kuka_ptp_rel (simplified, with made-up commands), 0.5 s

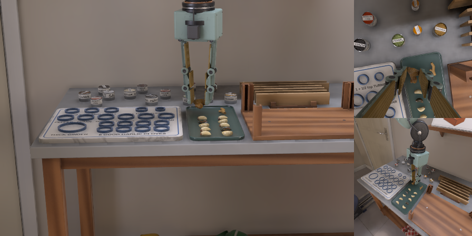R joints 57 62 68 0 49 -39, 563 -828 56, 0 -1 -100, -31 -95 1, 37. Torso joints 165. Camera -1025 -741 472, 96 -1 -29, -2 -100 -1

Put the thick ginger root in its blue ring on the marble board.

PTP_REL {A1 -1.12, A2 -7.58, A3 17.92, A4 -0.03, A5 -10.35, A6 1.16}
GRIP(34.9)
